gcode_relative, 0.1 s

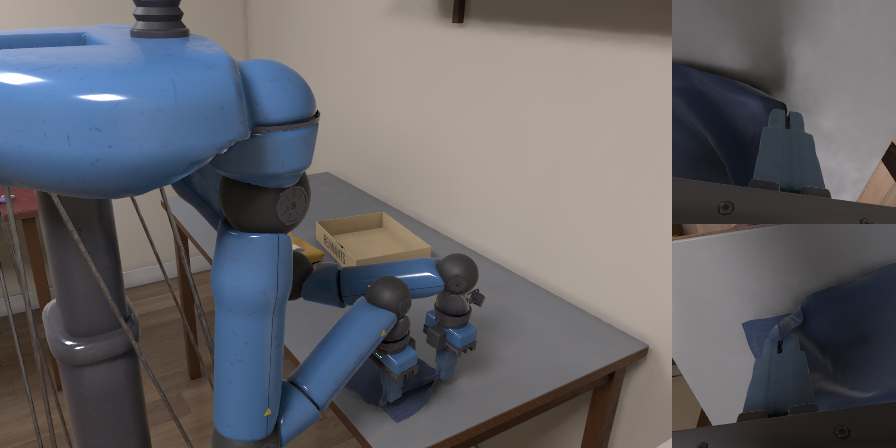R 356 -148 845, 15 8 -99, -3 100 7, 2. L 484 -150 845, 2 6 -100, 4 -100 -6, 2. Base. Camera -209 -846 1553, 49 78 -38, 85 -53 1

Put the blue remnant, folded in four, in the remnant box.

T1 G91 G1 X-1.5 Y-0.4 Z-7.1 A0.4 B2.4 C-0.2 S0.0
T2 G91 G1 X-0.7 Y-1.5 Z-7.2 A-0.1 B1.7 C-0.5 S0.0
